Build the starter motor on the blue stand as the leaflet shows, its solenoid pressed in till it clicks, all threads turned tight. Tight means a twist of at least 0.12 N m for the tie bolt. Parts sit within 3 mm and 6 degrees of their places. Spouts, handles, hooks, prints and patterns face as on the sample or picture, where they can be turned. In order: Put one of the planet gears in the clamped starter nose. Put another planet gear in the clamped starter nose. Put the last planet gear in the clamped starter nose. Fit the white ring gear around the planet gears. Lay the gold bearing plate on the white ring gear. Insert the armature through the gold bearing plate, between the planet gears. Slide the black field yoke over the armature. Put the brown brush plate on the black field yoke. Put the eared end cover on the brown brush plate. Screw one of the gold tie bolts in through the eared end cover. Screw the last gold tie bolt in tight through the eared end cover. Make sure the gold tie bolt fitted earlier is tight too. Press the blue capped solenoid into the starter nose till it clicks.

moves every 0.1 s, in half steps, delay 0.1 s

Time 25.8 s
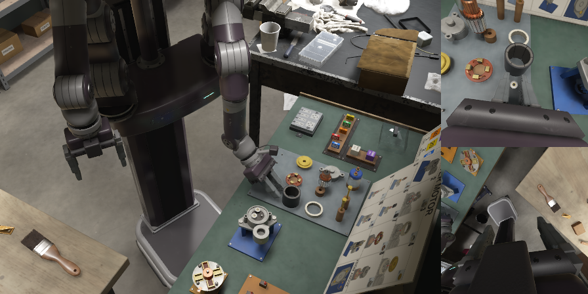C547 R425695416501600500407500463094e420598474 L537778458559571462445501417023e503667484

hold
L500500500500500500496
hold
L501498502500500500496
L501498502500500500505
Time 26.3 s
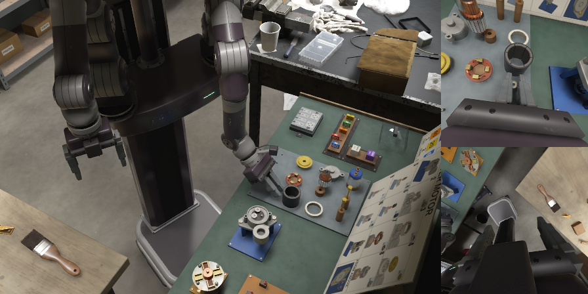C547 R425695416501600500407500463094e420598474 L537777458559571462445501417014e502667484

hold
hold
L499500503
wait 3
L501478502
L499454498
L492430482
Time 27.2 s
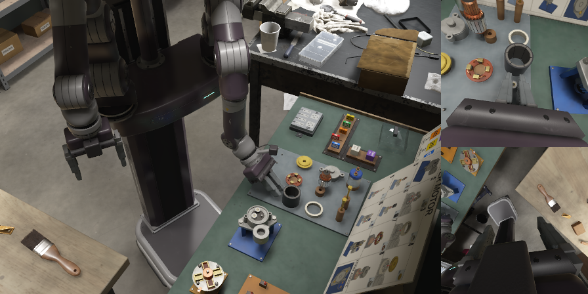C547 R425695416501600500407500463094e420598474 L537776458559571462445501417014e502666484

L482420462
L472426440
L465442424
L463452416
L461452412
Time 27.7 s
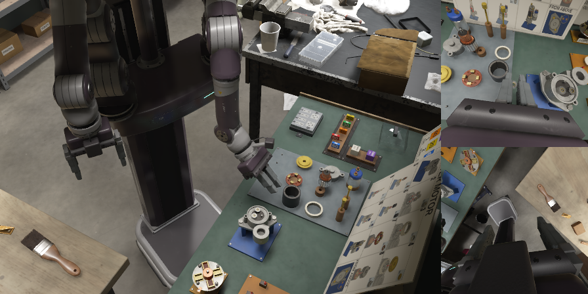C547 R425695416501600500407500463094e420598474 L532759447559571462445501417014e497650484

L461456412
L463464420
L473492442
L486516467
L495518487
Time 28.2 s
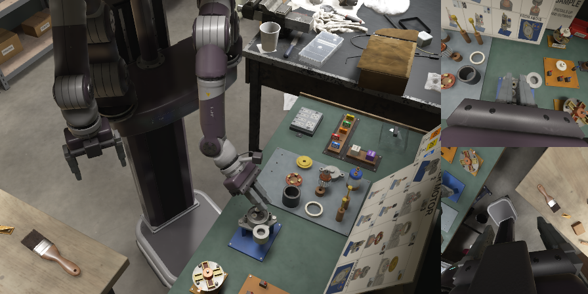C547 R424695416501600500407500463094e420598474 L523750425559571462445502416014e490647478

hold
L500500504
hold
hold
L504500503
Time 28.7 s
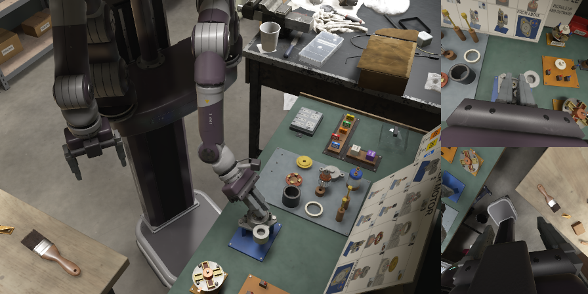C547 R425695416501600500407500463094e420598474 L522753424559571462445501417014e490650476

L504502503
L504506503
L502508504
L502510504
L499510503
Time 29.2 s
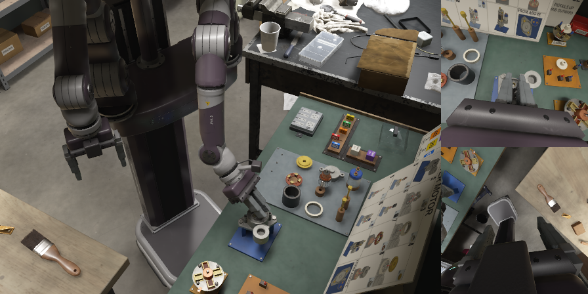C547 R425695416501600500407500463094e420598474 L522754423559571462445501417014e490651476

L499510503
L501508502
L502504504
hold
hold
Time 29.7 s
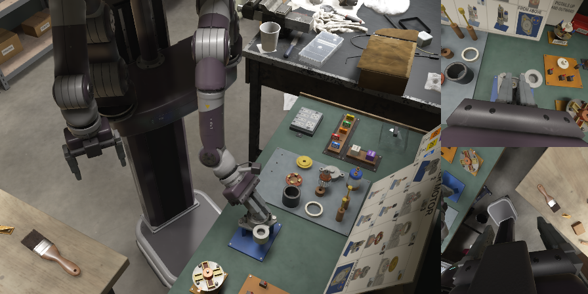C547 R424695416501600500407500463094e420598474 L522756423559571462445501417014e490653475

hold
L502502504500500500510
L502500504500500500505
hold
hold
L499498503
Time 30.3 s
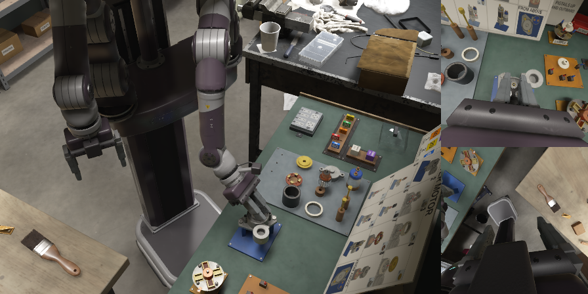C547 R425695416501600500407500463094e420598474 L522757424559571462445501417019e490653475

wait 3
L502484504
L506472506
L527470515501496502500
L553480526502494504517
L577496535503492505500
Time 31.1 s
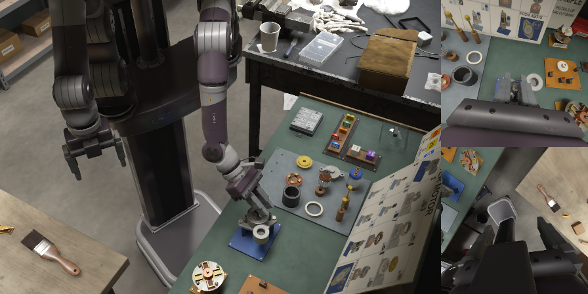C547 R424695416501600500407501463094e420598474 L526752425559572463446501416019e491649477

L588512543504490507523
L593522545503490505500
L591524541502490504515
L588530543503490505500
L583536543503490505504
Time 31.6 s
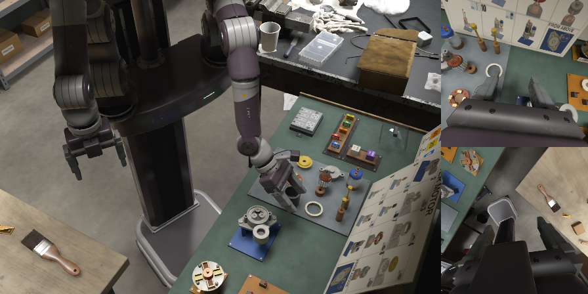C547 R425695416501600500407501464094e420598474 L548757435558576470453501412063e507649480

L576550538503490505500
L563560532502492504500
L538558520502494504500
L517544511501496502500
L503524505
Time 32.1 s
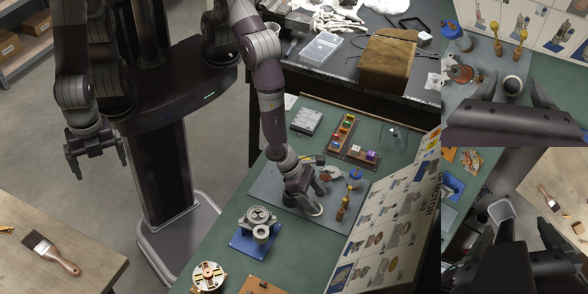C547 R425695416501600500407500464094e420598474 L564770442556579476459501409067e520659481

L497508504500498500500
L498498501
hold
L501500502
L498510501
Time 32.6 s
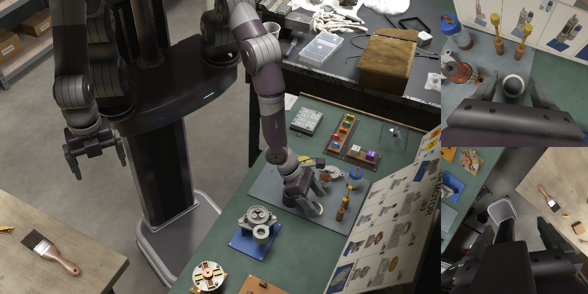C547 R425695416501600500407500463094e420598474 L564772443556579477460501408067e521662480

L496522500
L496524500
L498518501
hold
hold
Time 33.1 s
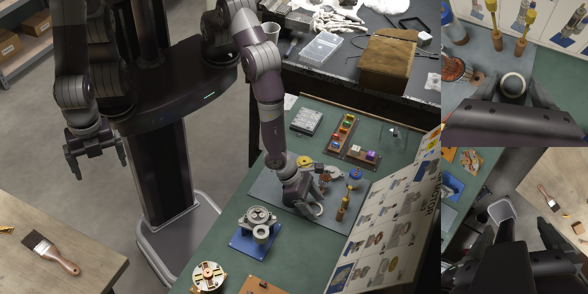C547 R425695416501600500407500463094e420598474 L564777442556579477460501408067e521667479

hold
L499500503500500500483
hold
L498498501
hold
hold
